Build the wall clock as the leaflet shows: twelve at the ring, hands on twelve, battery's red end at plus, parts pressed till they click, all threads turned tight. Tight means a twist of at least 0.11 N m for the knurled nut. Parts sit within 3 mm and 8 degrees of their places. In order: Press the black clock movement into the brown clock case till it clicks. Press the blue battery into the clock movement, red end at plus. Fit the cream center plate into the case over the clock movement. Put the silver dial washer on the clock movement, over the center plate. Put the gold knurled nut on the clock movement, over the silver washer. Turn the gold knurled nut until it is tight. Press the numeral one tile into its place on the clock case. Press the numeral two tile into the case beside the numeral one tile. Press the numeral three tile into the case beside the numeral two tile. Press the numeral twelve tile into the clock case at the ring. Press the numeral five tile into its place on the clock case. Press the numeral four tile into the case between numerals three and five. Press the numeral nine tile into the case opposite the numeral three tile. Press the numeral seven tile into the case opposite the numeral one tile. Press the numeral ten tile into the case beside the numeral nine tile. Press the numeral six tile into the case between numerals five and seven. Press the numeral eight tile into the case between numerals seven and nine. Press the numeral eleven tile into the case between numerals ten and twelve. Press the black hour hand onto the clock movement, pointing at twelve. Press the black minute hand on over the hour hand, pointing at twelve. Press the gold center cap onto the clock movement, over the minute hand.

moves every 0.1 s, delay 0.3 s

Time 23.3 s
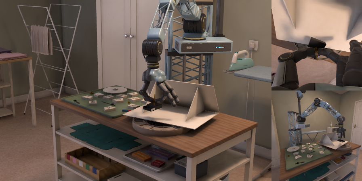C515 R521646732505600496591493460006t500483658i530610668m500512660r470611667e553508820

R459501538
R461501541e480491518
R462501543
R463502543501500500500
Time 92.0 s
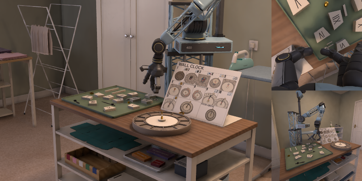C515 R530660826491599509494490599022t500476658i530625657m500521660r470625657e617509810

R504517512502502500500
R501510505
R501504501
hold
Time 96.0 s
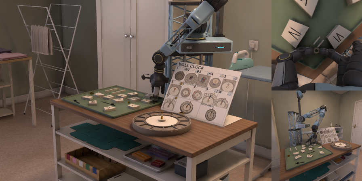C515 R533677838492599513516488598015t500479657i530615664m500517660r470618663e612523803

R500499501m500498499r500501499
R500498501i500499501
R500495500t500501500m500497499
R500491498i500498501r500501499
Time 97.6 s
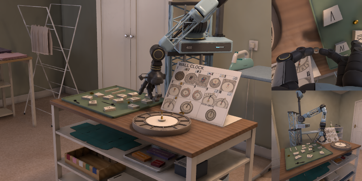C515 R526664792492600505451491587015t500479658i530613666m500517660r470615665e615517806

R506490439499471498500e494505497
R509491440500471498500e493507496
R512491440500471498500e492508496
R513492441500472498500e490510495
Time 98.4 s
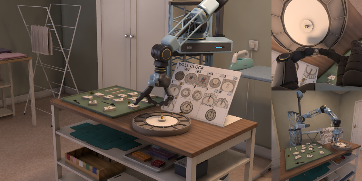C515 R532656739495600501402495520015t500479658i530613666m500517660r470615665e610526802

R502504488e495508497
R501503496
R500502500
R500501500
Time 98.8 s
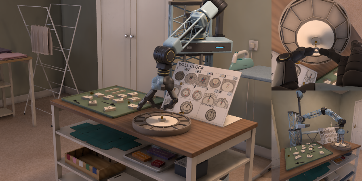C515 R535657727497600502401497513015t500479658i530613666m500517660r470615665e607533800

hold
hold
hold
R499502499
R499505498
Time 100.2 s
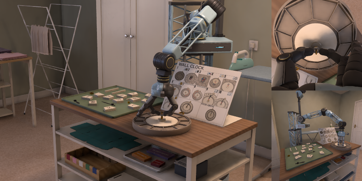C515 R534665726497600501401497514015t500479658i530613666m500517660r470615665e605538798

R500506500
hold
hold
R500500500r500503498
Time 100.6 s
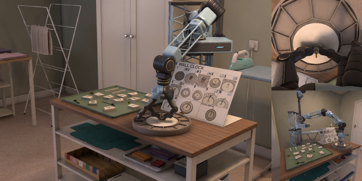C515 R534668726497600501401497514014t500479658i530613666m500516660r470615665e605540798

Rt500501500m500499500r500501499
R500500500t500499500m500501500r500499500
Rr500499501
Rt500498500m500502500r500498502
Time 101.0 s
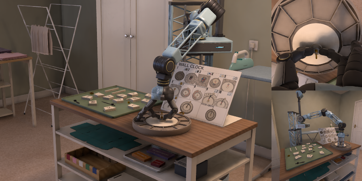C515 R534669726497600501401497514014t500479658i530613666m500516660r470616665e605540798

Rt500498500m500502500r500497502
Rt500496500m500504500r500499500
Rt500494500i500504497m500506500r500505496
Rt500494500i500507494r500509493
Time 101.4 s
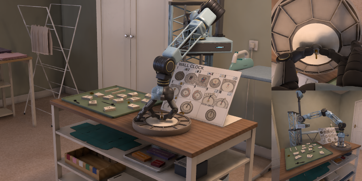C515 R534669726497600501401497514017t500478658i530613666m500518660r470613666e604540798

Rt500497500i500509493r500509493
Ri500508494r500507494
Rt500501500
Ri500502498
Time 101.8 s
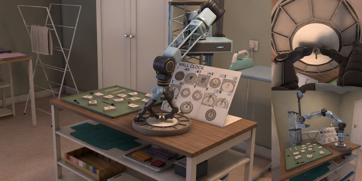C515 R534669726497600501401497514027t500473657i530619662m500523660r470620661e605540798

R500498500i500502498
R500495500r500501499
R500488500
R500482500
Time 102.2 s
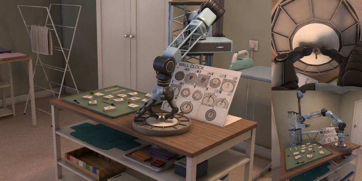C515 R534668726497600501401497514027t500473657i530622659m500524660r470624658e605540798

R500477500e504488503
R499475502e504487503
R494480508e501485504
R487488519e497485504
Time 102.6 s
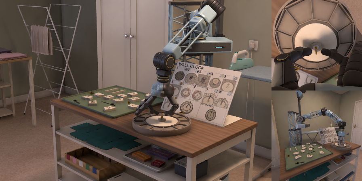C515 R534661726497600501401497514027t500473657i530622659m500524660r470625657e606535799

R476495533500499500500e491482505
R468499544500497500500e485480506
R464501551501494500500e480479507
R462503554501493500500e476480508
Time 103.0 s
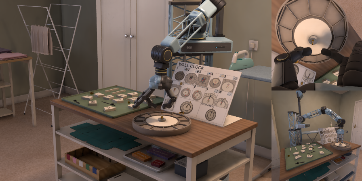C515 R529655734497600501401497513027t500473657i530622659m500524660r470625657e605528801

R461504554500493500500i500503497e473482508
R461504555500492500500e470483509
R461504554501492500500e467484510
R462504554501492500500e465487510
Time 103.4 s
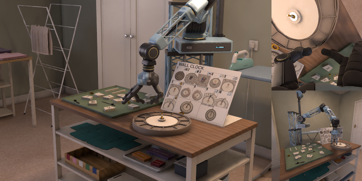C515 R512657757497600500400497503027t500473657i530622659m500524660r470625657e594519805

R461504555501492500500i500504496e464488511
R462503555500493500500e462488513
R461504554500493500500
R461504554501492500500
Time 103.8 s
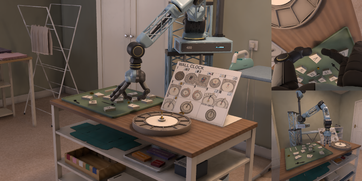C515 R496659781497600500401497490027t500473657i530622659m500524660r470625657e579512809

R462504554501492500500
R462504555500493501500
R462503555500493501500e458496522
R461503555500492500500e459499522
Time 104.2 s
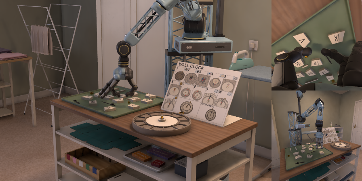C515 R479660805497600500402497478027t500473657i530622659m500524660r470625657e560508817

R462504554500492500500
R461504554500493500500
R461504554500493500500
R462504554500492500500
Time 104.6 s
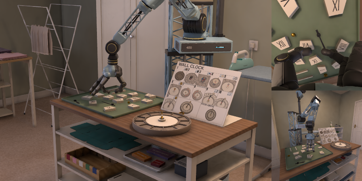C515 R462662829497600499406497467027t500473657i530622659m500524660r470625657e542507828

R462504554500492501500e462506530
R462503554500493501500
R464505553500495500500
R465506549500497500500
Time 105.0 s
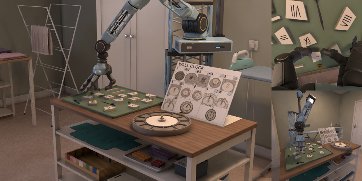C515 R445664852497600499410497456027t500473657i530622659m500524660r470625657e523508841

R474508537
R484508523500500501500
R493507511
R497505504
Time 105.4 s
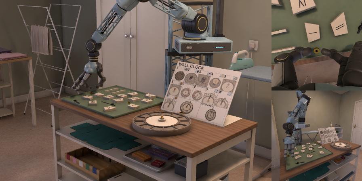C515 R431667873498600499413497451027t500473657i530622659m500524660r470625657e509513854

R499502501
hold
hold
Re501502496
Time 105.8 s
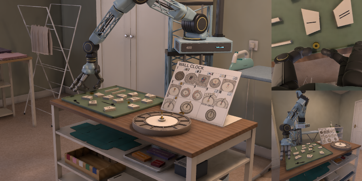C515 R429669876497600499413497451027t500473657i530622659m500524660r470625657e507515856

hold
hold
hold
R501506498
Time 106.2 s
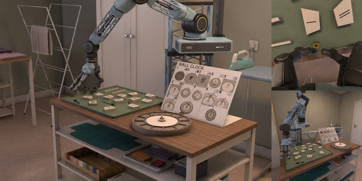C515 R429669876497600499413496451027t500473657i530622659m500524660r470625657e507515855

R502512496
R502513497
R501511500t500502501i500503498m500499500
R500507501t500501500i500502498m500498499r500498501
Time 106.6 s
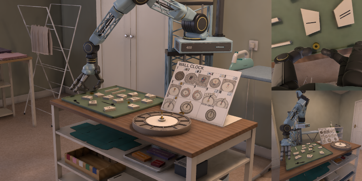C515 R429672875497600499413497451027t500473657i530622659m500524660r470625657e507517855

R499504500i500499500r500495504
Ri500501499m500499500r500501500
Rt500501500i500498502m500499500r500499501
R501500500i500502498r500503498
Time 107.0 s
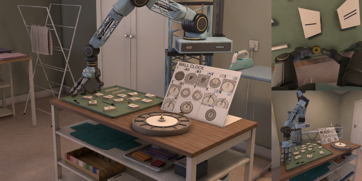C515 R429675875497600499413497451025t500474658i530623658m500522660r470622658e505519855

Rt500504500i500501499m500496500
Rt500505500m500496500
Rm500496500
Rt500504500m500496500
Rt500499500m500500501
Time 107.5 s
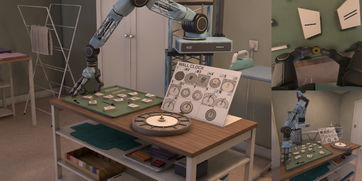C515 R430675875497600499413496451021t500476658i530624658m500520660r470625657e505519855

Rt500500499i500498502m500498499r500498501
R500500500i500495504r500497503
R500499500t500501500i500494505m500497499r500497503
R500498500i500494505r500494505
R500498500t500501500r500497503
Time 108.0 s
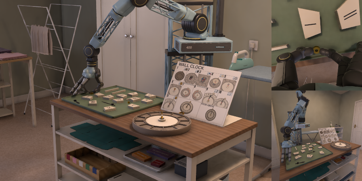C515 R430675875497600499413496451017t500478658i530624658m500518660r470623658e505519855

Rt500502499i500497502
Ri500498502m500498499
hold
hold
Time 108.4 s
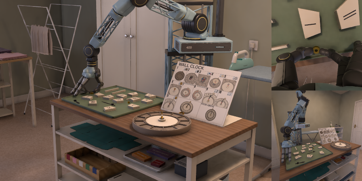C515 R430675875497600499413496451016t500478658i530617663m500517660r470617664e505519855

R500497500i500499500r500501499
R501493500t500503499i500501499m500497499
R503486496i500499500r500499500
R507480490500498500500i500496503
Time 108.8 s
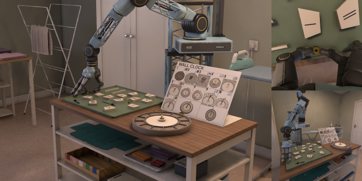C515 R430675875497600499413496451016t500478658i530616664m500518660r470618663e506519855

R517480477500493500500
R527483463500486500500
R534488454501476500500e527480483
R537493450501468499500e526483485
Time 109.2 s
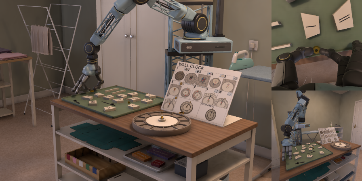C515 R432668872496600498414496449016t500478658i530614666m500518661r470612667e511512853

R537495449500464499500e523484489
R537495449500463499500
R537495449500463500500
R537496449500463500500
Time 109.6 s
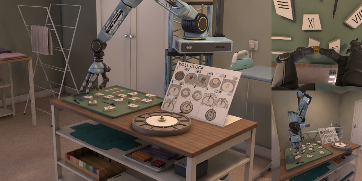C515 R446664851497600498440496420016t500479658i530611667m500518661r470611668e522503847

R536496450500462499500
R536495449500462499500e518493489
R537495448500463499500e519494488
R538496449500463499500e518496488
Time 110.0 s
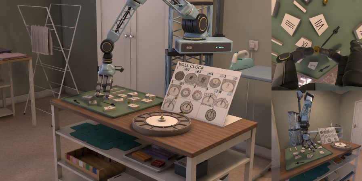C515 R462662829499600497494497400016t500479658i530611667m500518661r470611668e530498844

R536495450499463499500e517498489
R536495449499463500500e517499489
R536495448499463500500e516501488
R537495449500463500500e515502488
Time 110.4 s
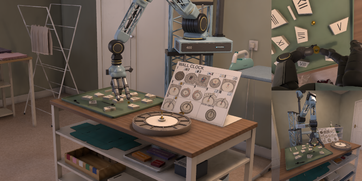C515 R478660807501600497549497413016t500479658i530611667m500518661r470611668e538496838

R537495449500463500500e514504487
R536496449500463499500e513506487
R537496449499463499500
R537496449499463500500
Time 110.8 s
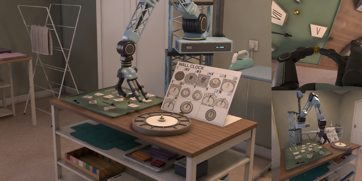C515 R494658784503600498588497454016t500479658i530611667m500518661r470611668e545497832

R537495449499463500500
R537495449500464500500
R537496449500465500500e513517482
R536496449499469500500e514519481
